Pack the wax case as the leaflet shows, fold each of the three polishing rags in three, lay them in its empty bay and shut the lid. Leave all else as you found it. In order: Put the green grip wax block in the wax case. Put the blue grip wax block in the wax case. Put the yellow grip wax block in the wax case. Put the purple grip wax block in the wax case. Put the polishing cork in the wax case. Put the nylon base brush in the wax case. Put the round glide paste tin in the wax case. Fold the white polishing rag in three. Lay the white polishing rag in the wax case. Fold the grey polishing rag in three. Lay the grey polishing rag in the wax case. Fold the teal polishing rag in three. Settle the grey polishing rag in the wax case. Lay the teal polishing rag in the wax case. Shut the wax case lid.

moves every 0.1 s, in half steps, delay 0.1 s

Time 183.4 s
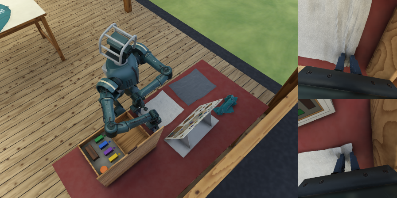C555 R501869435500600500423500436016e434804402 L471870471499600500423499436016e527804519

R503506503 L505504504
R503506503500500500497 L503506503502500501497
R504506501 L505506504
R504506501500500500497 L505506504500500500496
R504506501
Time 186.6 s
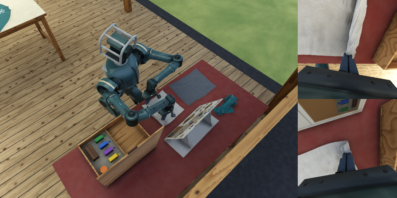C555 R519857451477596481427470439002e469797420 L489858486477596482427470439002e550806554

R521516519493500508500 L522516517493500508500
R519518519493498508500 L520518517493500508500
R520520517493498508500 L520518517493500508500
R520522517493500508500 L520520517493500508500
R517524514494500506500 L518524516496500507500
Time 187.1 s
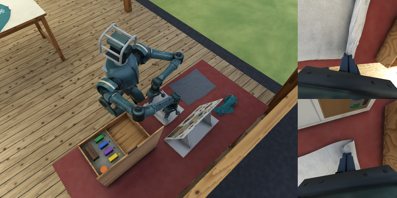C555 R524861455471592476429462440002e477799427 L494862490471593476429462441002e552811564

R513522512497500503500 L513522512497500503500
R512520510497500501500 L510520507497500501500
R509516505 L509516505
R505512504 L507512504499500502500
hold
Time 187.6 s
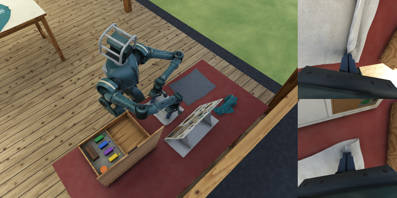C555 R527866457468591473430459442002e482803433 L498868493468591474430459442002e552816572

hold
R500500500 L500500500
R500500500499500502500
hold
hold
hold
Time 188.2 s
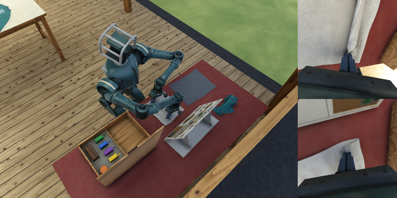C555 R527867458468591473431458442002e482803434 L498868493468591474430458442002e552816572

R502500501500500500510 L500500500498500499510
R502500501500500500515 L502500501498500499515
R503500503503500499500 L503500503501498498500
R501500503504500495504 L503500503503498497505
R500500500507500492500 L502500501507500492500
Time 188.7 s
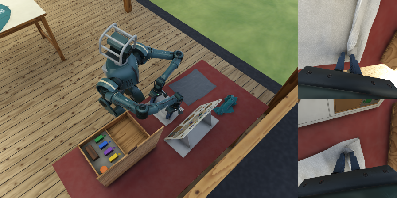C555 R528867458468591474430459441018e482803434 L498868494469591474430459441018e552816573

R501498498510500488500 L500500500510500488500
R501498498513502485500 L498498499511500485500
R500498500513502485500 L500498500511500485500
R498498499513500485500e475492471 L498498499513500485500
R500498500511500485503 L500498500513500485504
